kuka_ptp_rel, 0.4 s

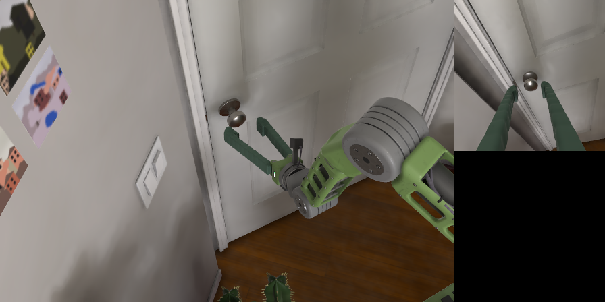R joints 72 67 102 18 -57 10, 238 -787 937, 2 -93 -37, -97 6 -22, 71. Torso joints 109. Camera 628 -14 2297, -20 -47 -86, -87 49 -7

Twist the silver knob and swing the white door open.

PTP_REL {A1 -0.51, A2 1.45, A3 -1.36, A4 0.83, A5 -1.62, A6 1.80}
